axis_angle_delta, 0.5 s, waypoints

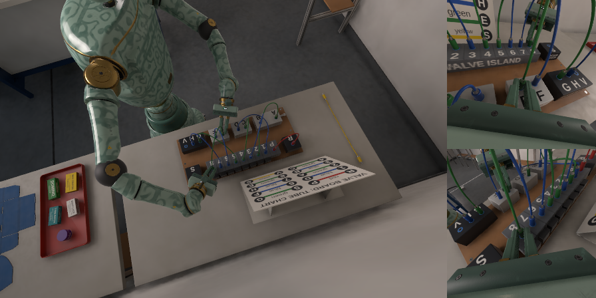R 431 -422 889, 20 80 -56, 97 -25 0, 12. L 450 -229 888, -2 -88 -47, -100 3 0, 12. Base. Camera 579 -620 1801, -12 31 -94, 99 15 -7

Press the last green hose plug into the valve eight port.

right position: 0.1 0.1 -0.3; rotation: -0.84 0.54 0.11 1.2; gripper: 0.0
left position: 0.0 -0.1 -0.2; rotation: 0.94 0.32 -0.10 1.2; gripper: 0.0
base: 0.0 0.0 0.0
